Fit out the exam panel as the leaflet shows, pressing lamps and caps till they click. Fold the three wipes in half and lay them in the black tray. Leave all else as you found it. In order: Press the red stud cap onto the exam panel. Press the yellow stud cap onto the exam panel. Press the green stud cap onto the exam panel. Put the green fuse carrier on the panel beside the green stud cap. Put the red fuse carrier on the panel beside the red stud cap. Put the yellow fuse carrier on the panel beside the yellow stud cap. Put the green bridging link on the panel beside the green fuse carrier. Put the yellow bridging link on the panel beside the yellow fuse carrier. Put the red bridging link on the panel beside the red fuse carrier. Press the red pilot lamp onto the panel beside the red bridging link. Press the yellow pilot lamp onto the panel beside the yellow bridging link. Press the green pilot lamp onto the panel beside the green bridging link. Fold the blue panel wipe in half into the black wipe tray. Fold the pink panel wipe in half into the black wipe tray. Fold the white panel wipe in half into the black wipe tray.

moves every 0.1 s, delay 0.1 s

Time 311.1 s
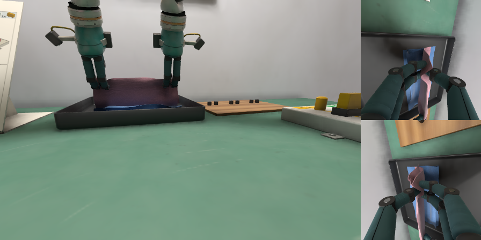C514 R490506376489589544522545413000t500492641i512504642m488501646e566445322 L448506364489589544479455587000t500513643i512503643m488503645e403459285 E486514

R503509489497500499500 L503508489e497498498
R502509489497500499500 L502509489498500500500e497498498
R502509489498500500500 L502509489497500500500e497501498
R503509489498500500500 L502510489497500499500e496505498
R503509489497500499500 L503508489498500499500
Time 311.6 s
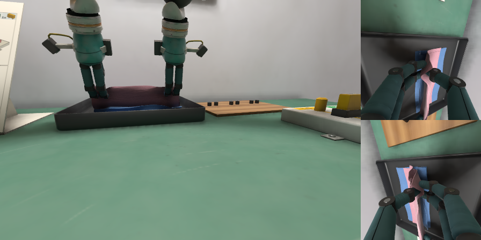C514 R492511369490591540522541412000t500492641i512504642m488501646e569446322 L450511358490591540478459588000t500513643i512503643m488503645e401460284 E486514

R502509490 L502508490498500499500
R502507491498500499500 L502507491
R502506493 L502506493498500500500
R502505494499501500500 L501505494
R501503496499501500500 L500504496
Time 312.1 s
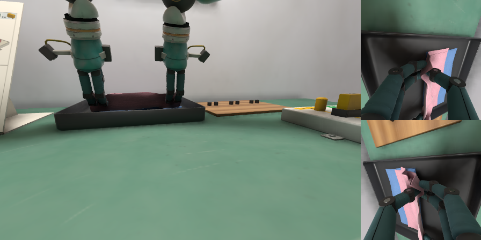C514 R493515365491592537522538410000t500492641i512504642m488501646e570447322 L451515353490592537477462590000t500514643i512504643m488503645e400462283 E486514

R500501498499500500500 L500502498
R500501499
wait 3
Rt500523486i500486493m500477486 Lt500474485i500517489m500520487
Rt500510495i500497498m500493494 Lt500486494i500502497m500504495
Rt500494502i500510503m500511500 Lt500501501i500484502m500485501
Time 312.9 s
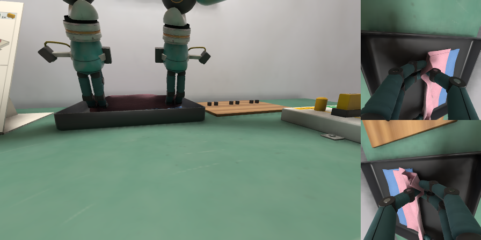C514 R493516364491593536522537410000t500492642i512504642m488501646e570447322 L451515353490592537477462590000t500514643i512503643m488503645e399462283 E486514

Rt500488504i500515504m500518501 Lt500507502i500478503m500478502
Rt500485505i500516504m500519501 Lt500510503i500477503m500478502
Ri500510502m500513501 Lt500508502i500486502m500486501
Rt500496501i500503501m500505501 Lt500503501i500495501m500495501
hold
